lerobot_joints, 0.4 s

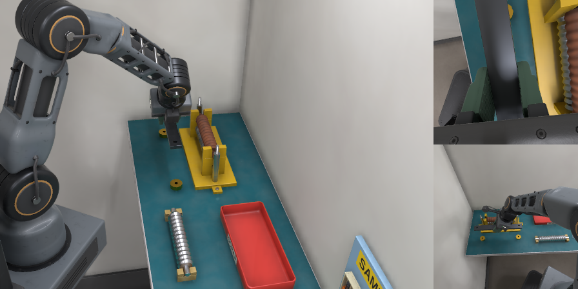R joints 26 14 118 42 39 90, 487 -117 144, 42 26 -87, 54 -84 1, 28. Torso joints 469. Camera -534 -579 898, 76 24 -60, 35 -94 6
{"j1.pos": 25.7, "j2.pos": 14.4, "j3.pos": 118.0, "j4.pos": 42.5, "j5.pos": 38.5, "j6.pos": 89.9, "grip.pos": 30, "t1.pos": 469.0}

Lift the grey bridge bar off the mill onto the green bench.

{"j1.pos": 22.4, "j2.pos": 19.7, "j3.pos": 127.7, "j4.pos": 60.8, "j5.pos": 27.8, "j6.pos": 71.0, "grip.pos": 17, "t1.pos": 469.2}
